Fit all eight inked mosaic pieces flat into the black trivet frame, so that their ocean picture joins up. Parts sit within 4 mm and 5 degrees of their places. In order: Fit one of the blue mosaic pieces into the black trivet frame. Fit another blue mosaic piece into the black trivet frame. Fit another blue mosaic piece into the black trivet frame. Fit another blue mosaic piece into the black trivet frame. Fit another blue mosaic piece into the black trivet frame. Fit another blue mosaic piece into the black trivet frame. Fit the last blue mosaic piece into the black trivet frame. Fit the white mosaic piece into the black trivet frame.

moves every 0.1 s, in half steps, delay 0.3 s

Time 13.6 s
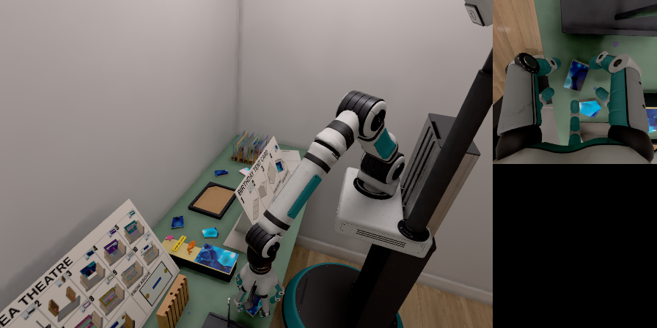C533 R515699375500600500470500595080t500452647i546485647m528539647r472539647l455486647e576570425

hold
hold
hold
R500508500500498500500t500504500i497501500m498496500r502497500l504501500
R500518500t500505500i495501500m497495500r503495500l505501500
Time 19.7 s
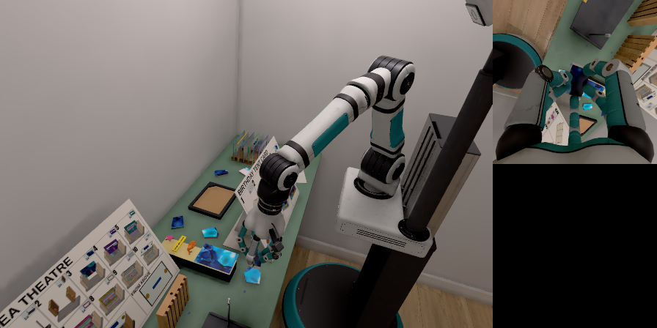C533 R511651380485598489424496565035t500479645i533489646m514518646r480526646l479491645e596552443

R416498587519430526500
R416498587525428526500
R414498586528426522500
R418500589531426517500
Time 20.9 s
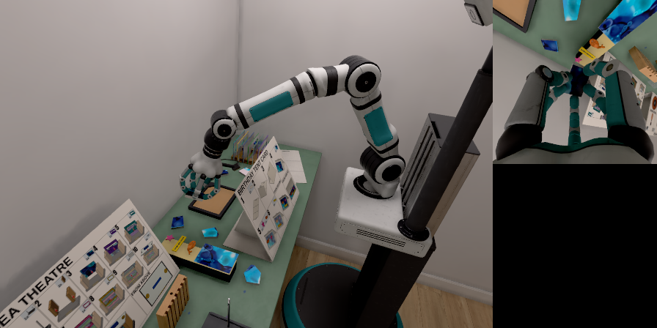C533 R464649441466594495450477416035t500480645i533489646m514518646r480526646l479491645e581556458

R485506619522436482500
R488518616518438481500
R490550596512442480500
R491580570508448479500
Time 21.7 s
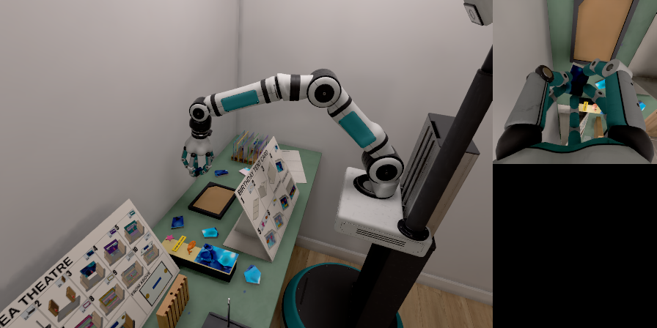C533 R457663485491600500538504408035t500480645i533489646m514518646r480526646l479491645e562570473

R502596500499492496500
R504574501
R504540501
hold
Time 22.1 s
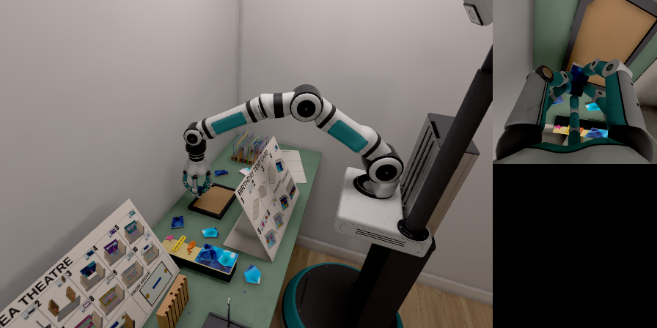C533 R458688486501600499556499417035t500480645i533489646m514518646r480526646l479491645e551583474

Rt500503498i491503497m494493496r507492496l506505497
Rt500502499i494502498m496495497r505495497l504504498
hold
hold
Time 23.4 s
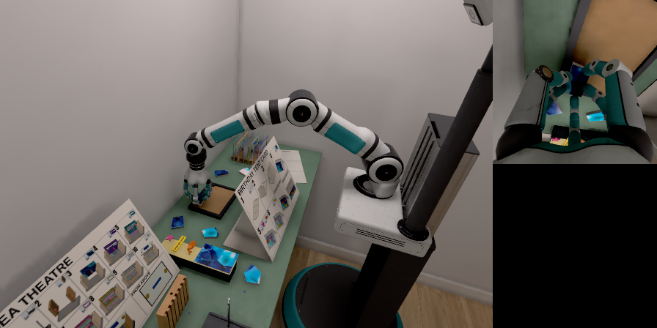C533 R458696486501600499556499417035t500479645i533489646m514518646r480526646l479491645e549588475

R502510500
R502508500
R500506500
R498504498
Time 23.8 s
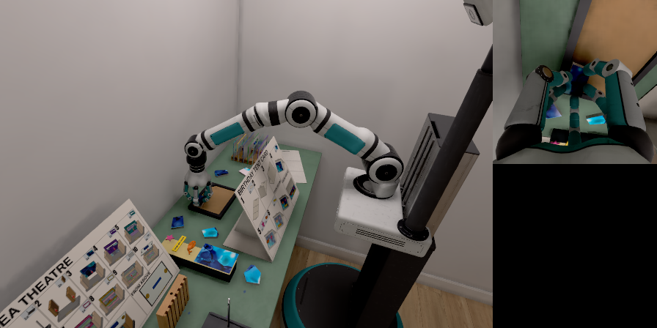C533 R458698486501600500556500417035t500479645i533489646m514518646r480526646l479491645e548589475

R498500498
R500498500
hold
hold
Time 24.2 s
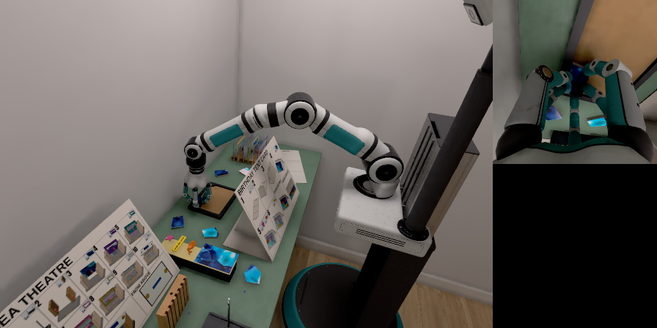C533 R457700485501600500556500417035t500479645i533489646m514518646r480526646l479491645e547590475

Rt500502499
Rt500497500i496502498m499500498r503497498l499502499
Rt500488501i501500500m505508500r500502500l490499501
Rt500482502i504499501m509513501r497506501l484498502
Ri504499501m509513502l485497502
hold
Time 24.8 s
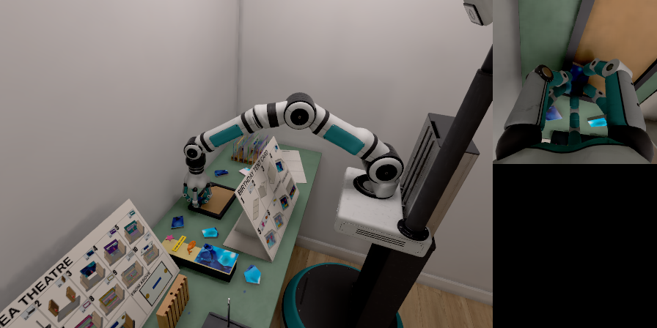C533 R457700485501600500556500417036t500478645i533489646m514518645r480526646l479491645e547590475

Rt500497500
hold
hold
hold
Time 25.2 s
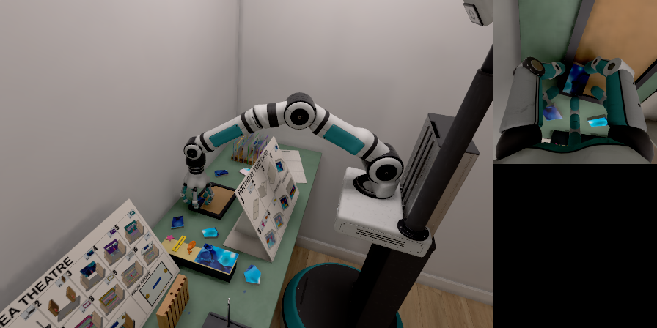C533 R457700485501600500556500417061t500461647i537488647m523531647r477531647l463488647e547590475

R504496501
R504490501
R500484498499500504500
R494472482502500521500
R486464460504500540500
R475468433503502552500
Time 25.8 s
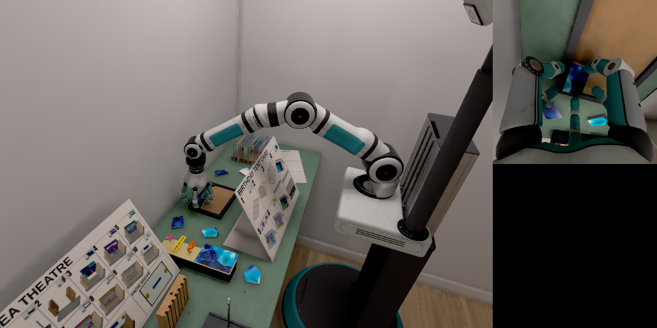C533 R457699485500600500556500417063t500461647i537488647m523532647r477531647l462488647e547590475

R464484419500502549500
R464498427496502518500
R469504444495502485500
R469504455497502467500
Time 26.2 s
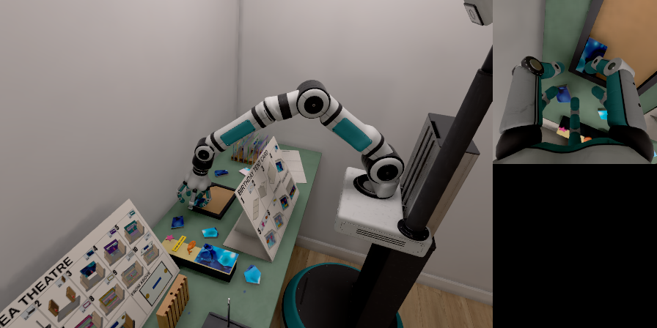C533 R452693475471596502553517417063t500460647i537488647m523532647r477531647l462488647e555578470

R472506459497502465500
R478514471498500469500
R481522482500500473500
R488522487500500480500
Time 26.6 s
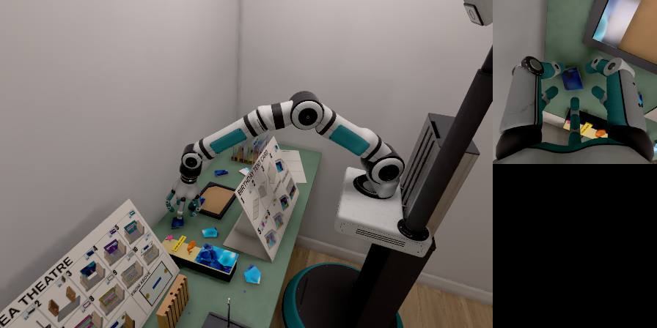C533 R444694462482598500553510416063t500460647i537488647m523532647r477531647l462488647e549586464

R495512493
hold
hold
hold
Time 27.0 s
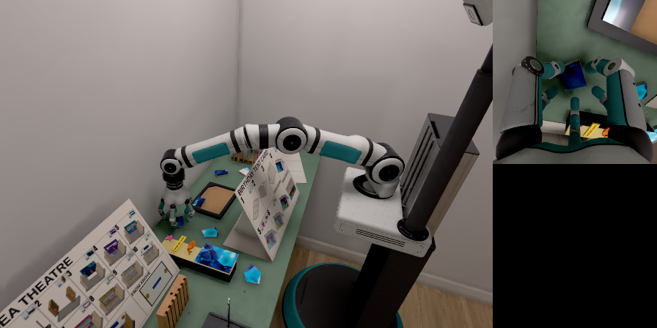C533 R441699458500600500554500416063t500460647i537488647m523532647r477531647l462488647e540607462

hold
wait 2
R503510503
R501522504
R502524502
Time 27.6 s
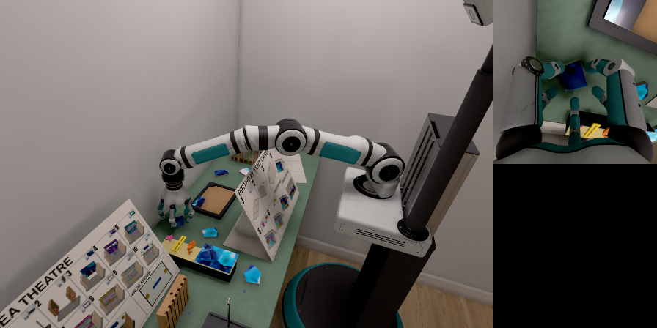C533 R441699458500600500554500416063t500460647i537488647m523532647r477531647l462488647e539608462

R502516502
R504508501
hold
hold
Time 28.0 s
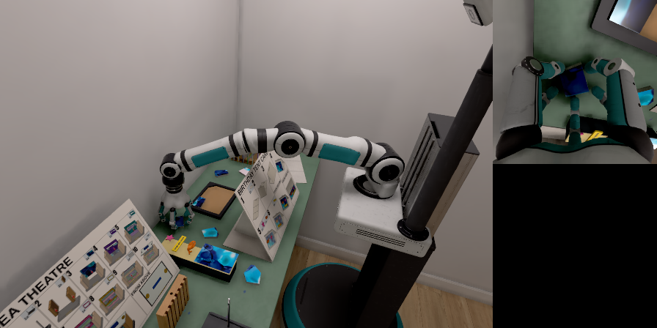C533 R440703458500600500554500416063t500460647i537488647m523532647r477531647l462488647e539611462

hold
Rt500504500i496502500m497497500r502497500l505501500
Rt500506500i495502500m497496500r503495500l506502500
Ri495502500m497495500l506502500
Rt500501500i494502500m497495500r500499500l506502500
Ri494502499m497495499l506502499
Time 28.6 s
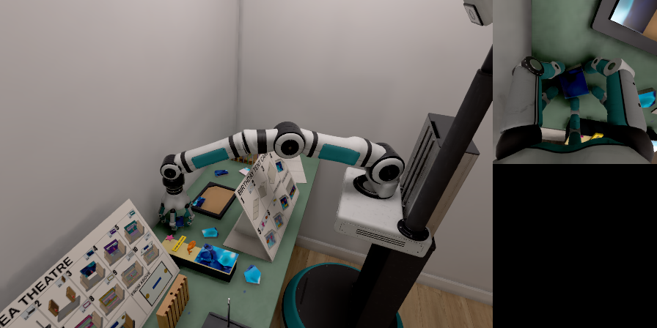C533 R441704459500600500554500416062t500461647i537488647m523532647r478531647l463488647e539611462

Ri494502499m496495499l506502499
Ri499500500l503501500
Rt500504498i496501498m498498499r503495498l504501498
Rt500507497i492502496m496495497r507491496l509503496
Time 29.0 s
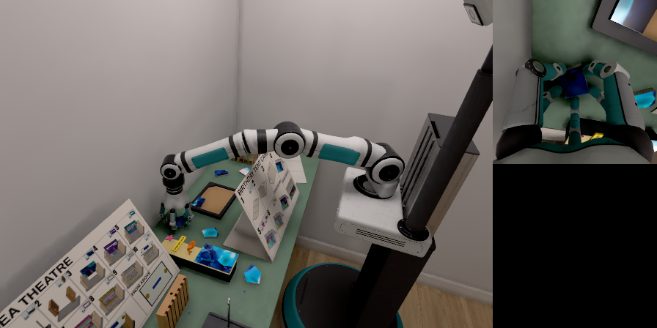C533 R441704459500600500554500416054t500464647i531490647m519526647r478530647l470491647e539611462

Rt500507498i491502497
Ri493501498m496495498r505493498
Ri493501498m495496498r504494498
Rt500503499i492502497m495495497r504493497l507503497
Rt500504499i491502497m494494497r505492497l509503497
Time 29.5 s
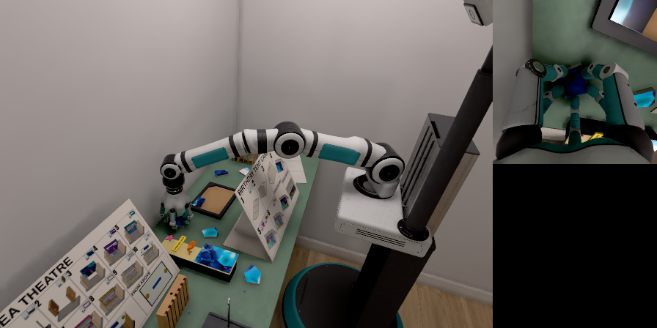C533 R441703458500600500554500416046t500469645i528492646m518522645r481526646l474491646e539611462

Ri490503496m493493496r506491496l510504496
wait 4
R504500501
hold
hold
hold
R503498503
R504494501
R506490499
R507482495
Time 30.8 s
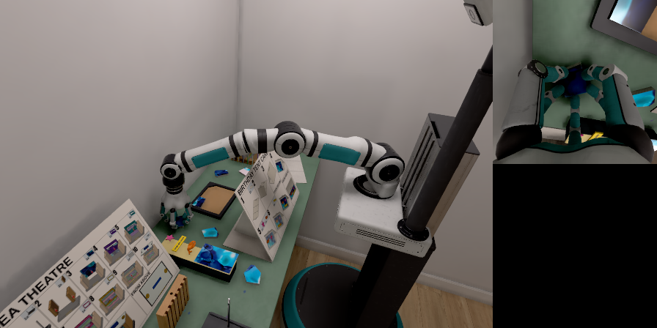C533 R441703458500600500554500416044t500470645i527494646m518521646r482526646l474491646e539611462

R509474494
R509472494
R509472496
R507478497
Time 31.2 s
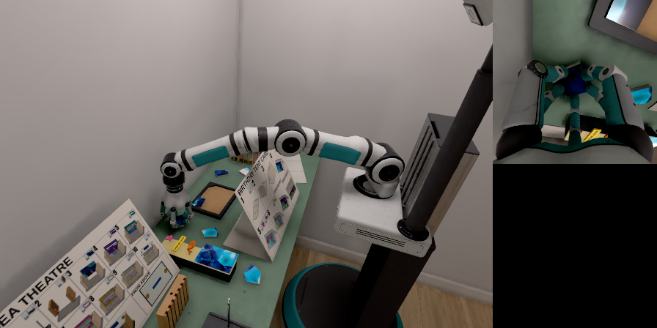C533 R441701458500600500554500416044t500469646i526494646m518521645r482526646l474491646e539609462

hold
R504496501
hold
hold
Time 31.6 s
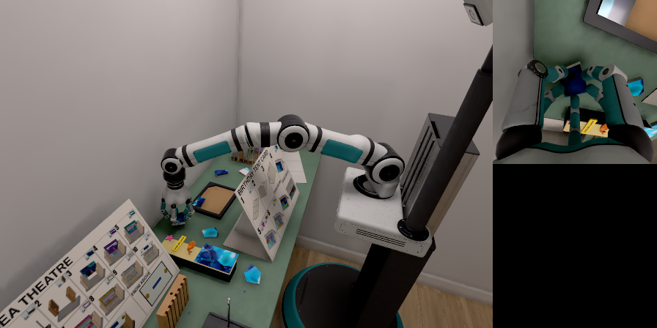C533 R442696457500600500554500416044t500469646i526494646m518521645r482526646l474491646e541604461

R518490510498506508500
R533482519499512514500
R542476523500514520500
R546486524497518524500
R548492524496524528500
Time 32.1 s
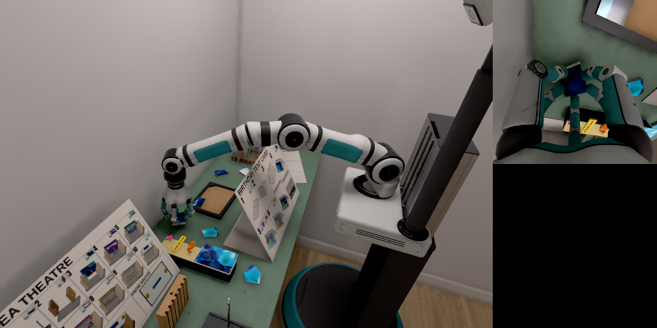C533 R443696457498600500552501415044t500469646i526494646m518521645r482526646l474491646e542601462

R550494527496528530500
R558494533494534519500
R573496540489546502500
R578498545490550479500
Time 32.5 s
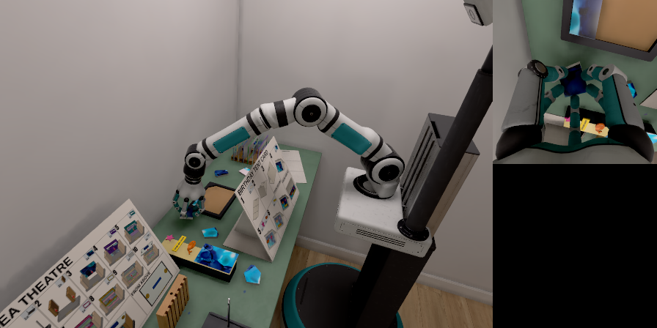C533 R452693462480598499539507408044t500469646i526494645m518521645r482526646l474491646e553580464

R576500547492546460500
R565506540495534458500
R551514531496520471500
R533512519499508485500
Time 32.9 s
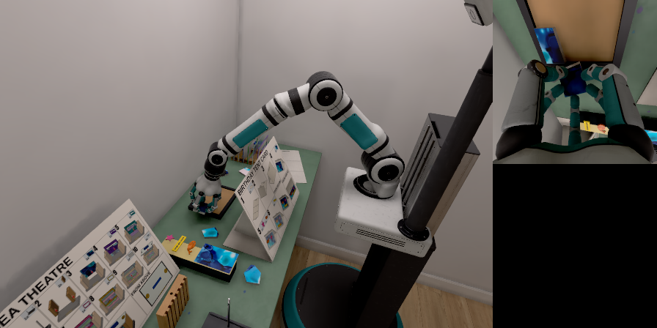C533 R466693470478597501508503400044t500469646i526494645m518521645r482526646l474491646e562570467

R516506510499502494500
hold
hold
hold
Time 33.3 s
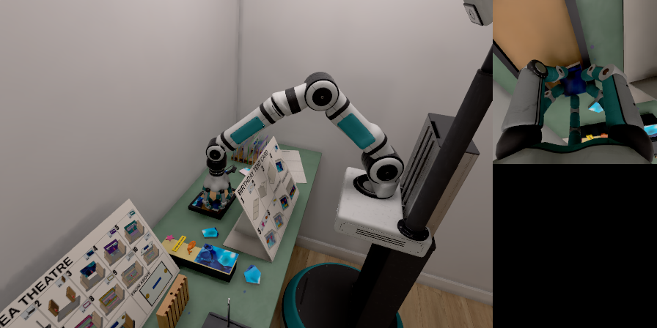C533 R477695477499600500491500400044t500469646i526494645m518521645r482526646l474491646e560572471

hold
hold
R500500502
R500506502500498500500
R500510502
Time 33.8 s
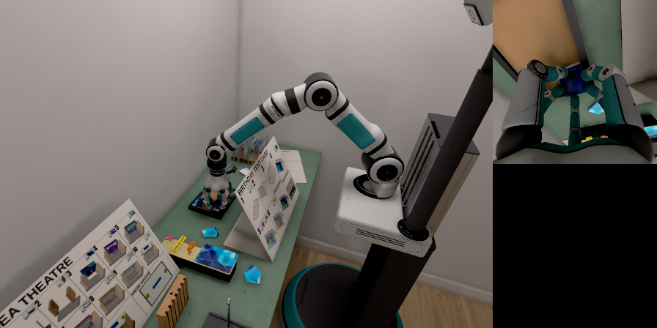C533 R478696477500600500491500400044t500469646i526494645m518521645r482526646l474491646e560572471

R502510500
R502510500
R504510501
R502506498
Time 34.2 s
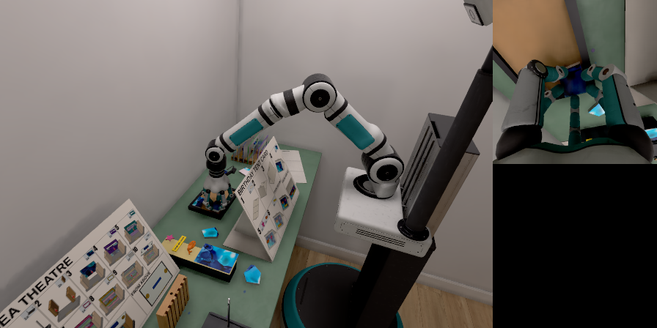C533 R477697478500600500492500400044t500469646i526494645m518521645r482526646l474491646e559573471

R503504497
R503500497
hold
hold
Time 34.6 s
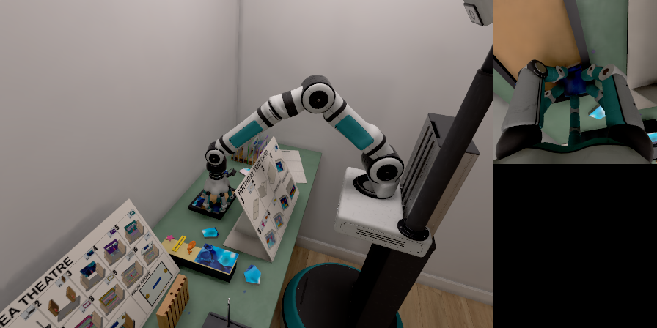C533 R477700477500600500492500400044t500469646i526494645m518521645r482526646l474491646e558574471

Ri491500496l510504495
Rt500501499i497498498m497499498r503496498l504502497
Rt500493500i508495500m503508500r497504500l492499499
Rt500487501i515493501m508515501r493510501l485496501
Rt500488501i516493502m508515502r492511501l483496501
Ri510496501m506509501l489497501
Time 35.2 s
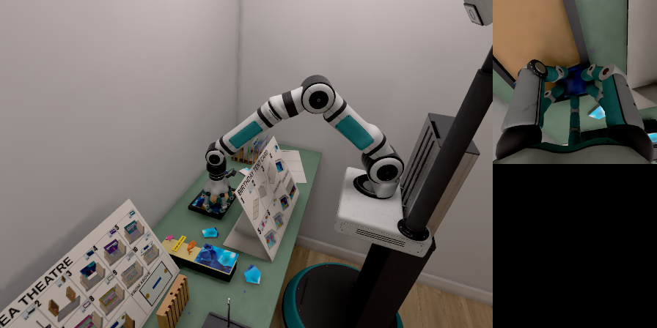C533 R477700477500600500492500400044t500469646i526494645m518520645r482525645l474490646e558574471

hold
hold
hold
hold
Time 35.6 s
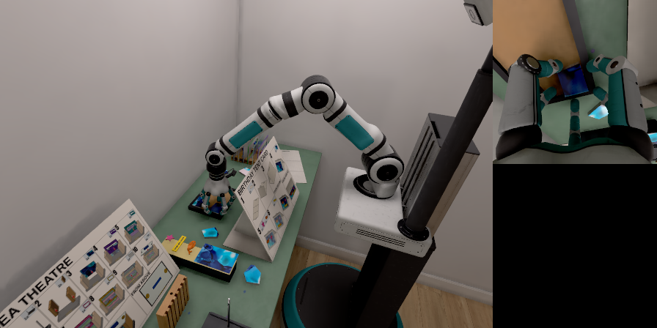C533 R477700477500600500492500400071t500456646i541487646m525535646r474535646l458487646e558574471

R502496500
R502490500
R503484507502500502500
R504474531502500511500
R505466562502500519500
R506470595507498534500
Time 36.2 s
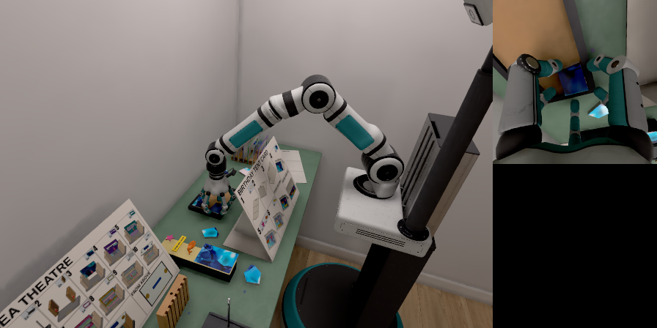C533 R477699477500600500492500400073t500456646i542486646m526536646r474536646l458487646e558574471

R506484616513498546500
R506492624514498540500
R506496626513498523500
R502498627508498500500
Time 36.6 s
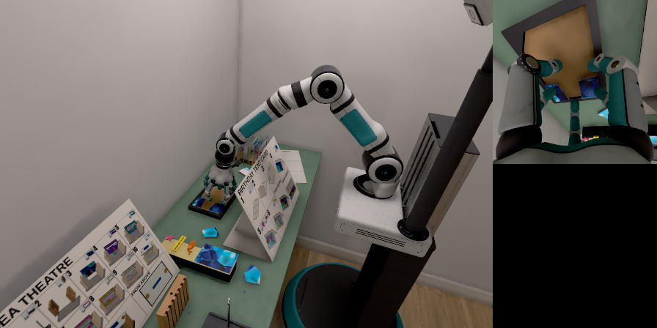C533 R477693492481598504493502400073t500456646i542486646m526536646r474536646l458487646e565567475

R498500624502498480500
R497504612494498468500
R497508600489498463500
R496512587487498465500
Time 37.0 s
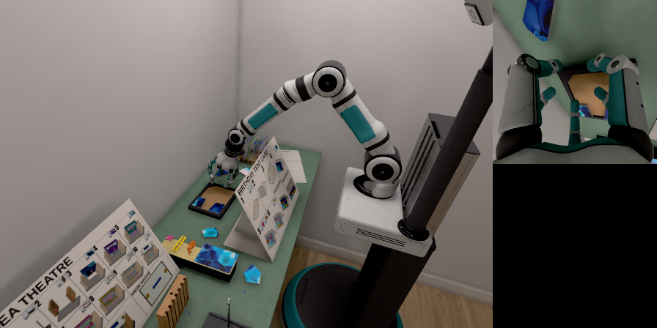C533 R477693519471595510494508401073t500456646i542486646m526536646r474536646l458487646e569566485

R495520573491500476500
R495526554495500487500
R498516528
hold
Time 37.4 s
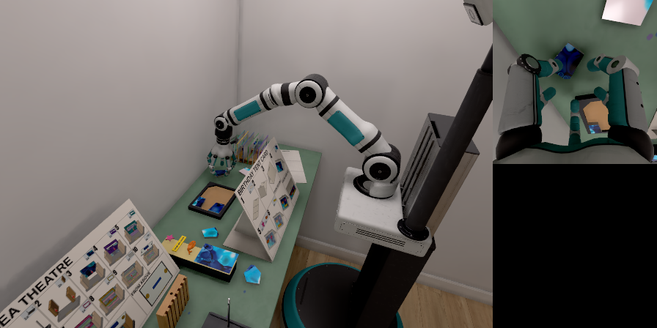C533 R477695540496600502497502400073t500456646i542486646m526536646r474536646l458487646e560581497

hold
R502498498500500500500
hold
hold
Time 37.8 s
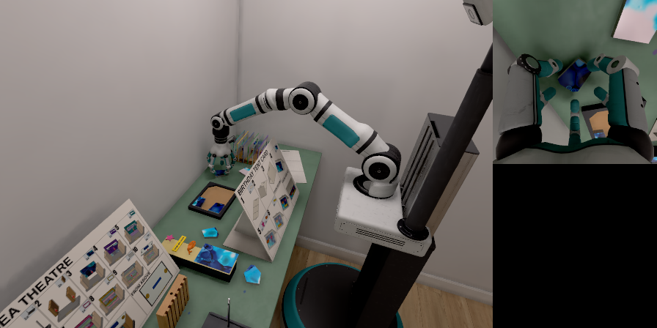C533 R476698545500600500497500400073t500456646i542486646m526536646r474536646l458487646e557589502

hold
R500510500
R500522500
R502524500
R502516500
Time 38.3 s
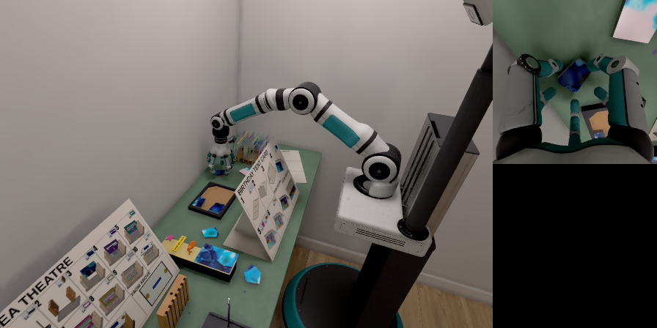C533 R476699545500600500497500400073t500456646i542486646m526536646r474536646l458487646e556589502

R502508500
hold
hold
Rt500501500i499501500m499499500r501499500l501500500
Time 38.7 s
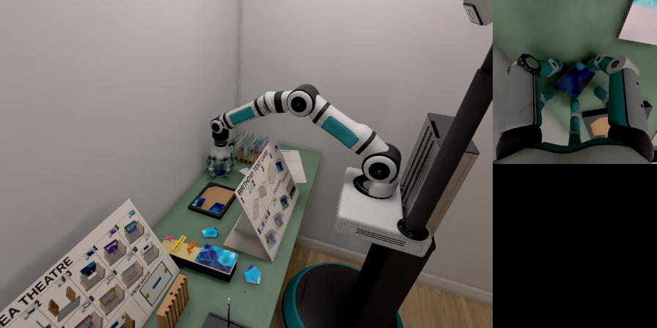C533 R476703545500600500497500400073t500456646i542486646m526536646r474536646l458487646e555592503

Rt500505500i496502500m497496500r502496500l504501500
hold
Rt500505500i495501500m497496500r503497500l504501500
Rt500505500i495501500m497496500r503497500l504501500
Rt500505500i500499500r500501500l504501500
Rt500505500i501500500m497496500l500500501
